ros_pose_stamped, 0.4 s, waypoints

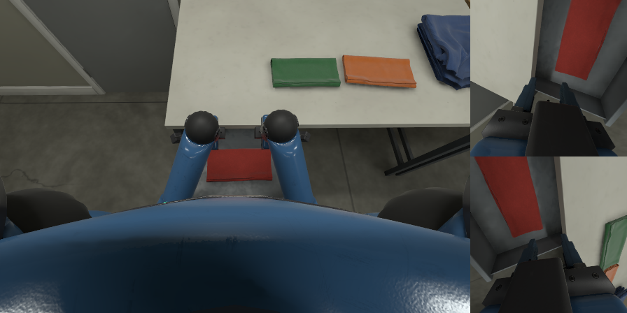R 400 -102 903, 36 0 -93, 93 1 36, 49. L 399 73 903, 37 0 -93, -93 0 -37, 49. Base. Head 0 69. Camera 86 0 1525, 36 0 -93, 0 -100 0
right_pose: {position: {x: 0.4004, y: -0.1023, z: 0.9026}, orientation: {x: 0.691, y: 0.699, z: 0.131, w: 0.130}}
right_gripper: {position: 0.0485}
left_pose: {position: {x: 0.3986, y: 0.0732, z: 0.9028}, orientation: {x: -0.696, y: 0.693, z: -0.134, w: 0.132}}
left_gripper: {position: 0.0489}
base: {forward: 0.0000, left: 0.0000, turn_left: 0.000}
head: {pan: -0.002, tilt: 1.201}

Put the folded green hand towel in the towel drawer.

right_pose: {position: {x: 0.5543, y: -0.1029, z: 0.9114}, orientation: {x: 0.696, y: 0.702, z: 0.104, w: 0.105}}
left_pose: {position: {x: 0.5525, y: 0.0721, z: 0.9116}, orientation: {x: -0.703, y: 0.695, z: -0.105, w: 0.108}}
base: {forward: -0.0001, left: 0.0000, turn_left: 0.000}
